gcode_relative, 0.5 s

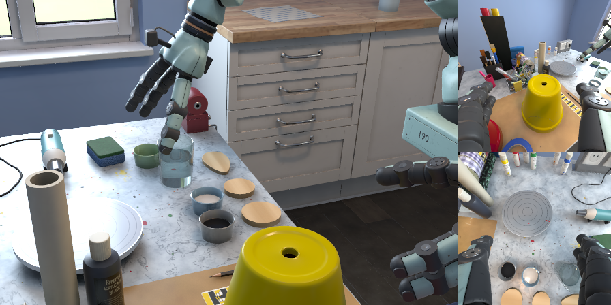R 776 -219 960, 48 2 -88, 5 -100 0, 152, tips 0 -92 177, 15 91 178, -15 91 178. L 613 288 1035, 80 -44 -41, -46 -88 5, 152, tips 0 92 177, 15 -91 178, -15 -91 178. Camera 972 693 1366, -32 -84 -45, -94 35 2

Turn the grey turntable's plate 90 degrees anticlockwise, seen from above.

M2
